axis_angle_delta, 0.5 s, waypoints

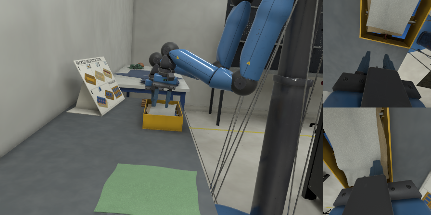R 463 -202 873, 0 0 -100, 100 1 0, 0. L 429 21 930, 10 0 -100, -100 -1 -10, 40. Base. Camera 448 1121 1193, -2 -97 -25, -100 0 7

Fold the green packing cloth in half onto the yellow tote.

right position: -1.7 -1.9 5.3
left position: 0.0 0.0 0.0
base: 0.0 0.0 0.0
